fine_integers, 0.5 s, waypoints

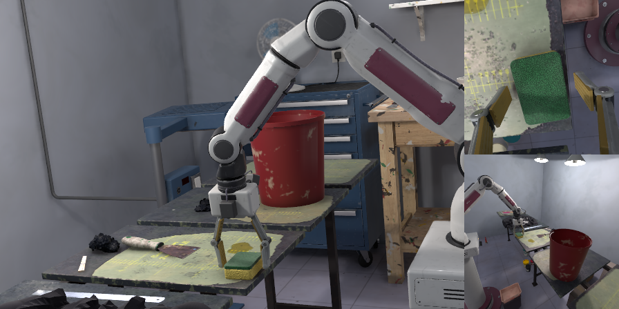R 541 61 29, 1 -11 -99, -100 -7 0, 94. Camera -101 1390 557, 43 -88 -19, -90 -42 -10
54123,6150,2868,22386,-20939,1180,9397

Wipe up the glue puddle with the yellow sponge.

54134,6134,2812,22343,-20986,1180,5675
